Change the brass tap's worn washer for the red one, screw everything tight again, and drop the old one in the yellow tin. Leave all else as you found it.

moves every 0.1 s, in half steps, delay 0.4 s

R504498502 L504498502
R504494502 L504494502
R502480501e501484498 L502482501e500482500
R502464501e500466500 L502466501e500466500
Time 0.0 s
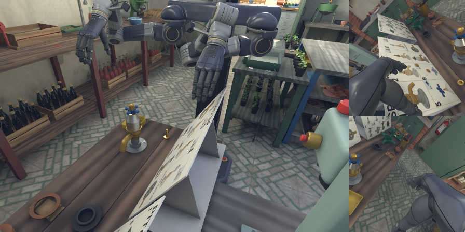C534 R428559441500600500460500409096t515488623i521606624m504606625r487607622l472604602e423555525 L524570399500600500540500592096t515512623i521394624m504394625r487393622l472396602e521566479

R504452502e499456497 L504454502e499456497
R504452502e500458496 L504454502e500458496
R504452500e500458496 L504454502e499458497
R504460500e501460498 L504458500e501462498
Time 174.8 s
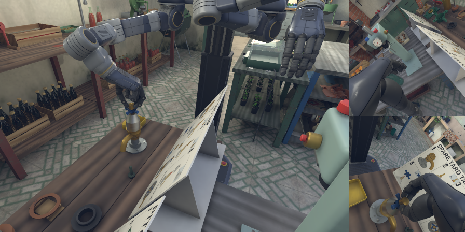C534 R465586398500600500598500520014t515532624i524561625m506561625r490543556l478542551e437540464 L576541382500600500540500591096t515512623i521394624m504394625r487393622l472396602e526513436

R502500501500602500500m500495498e472506573
R503500499500596500500
R503500499500590500500i498492497e481470537
R502500501498584499500
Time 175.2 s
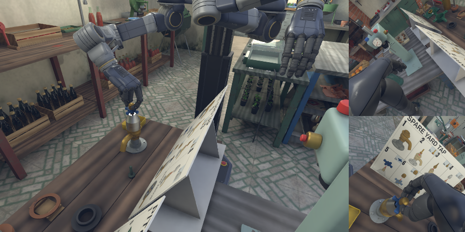C534 R464586398500600500588500453013t514533624i524561625m506561625r490543556l478542551e429549479 L576541382500600500540500591096t515512623i521394624m504394625r487393622l472396602e526513436

R502500501500582500500e493464501
R502500501501584498500
R502500501500588500500
R502500501500596500500
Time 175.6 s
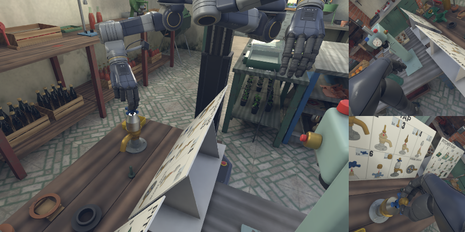C534 R465586398499600500530500404013t515532624i524560625m506561624r490543556l478542551e424545492 L576541382500600500540500591096t515512623i521394624m504394625r487393622l472396602e526514436

R502500501500602500500e534490416
R500500500502606501500
R500500500502608501500e553496404
R500502500502608501500e561486407
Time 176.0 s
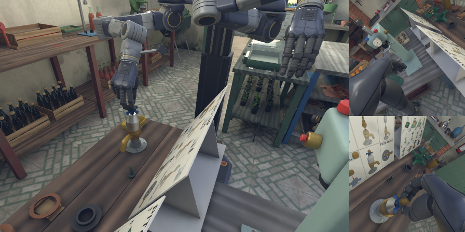C534 R465586398500600500473500404013t514532624i524560625m506561625r490543556l478542551e424541488 L576541382500600500540500591096t515512623i521394624m504394625r487393622l472396602e526514436

R500502500502608501500e564458414
R501502503504608502500e564436423
R501502503504608502500t504515495i498494498m500496499e567432435 Le502500501
R499502502502608501500e568442445
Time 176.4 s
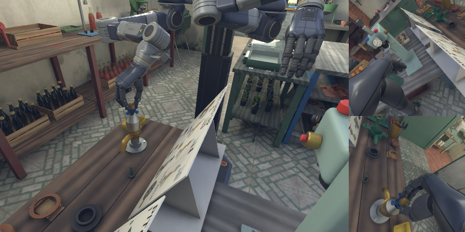C534 R465586398501600499408500461013t514532624i524560625m506561624r490543556l478542551e436539465 L576541382500600500540500591096t515512623i521394624m504394625r487393622l472396602e526513436

R499500502500600500500e561454459
R499498502501562498500
R499498502501522498500
hold
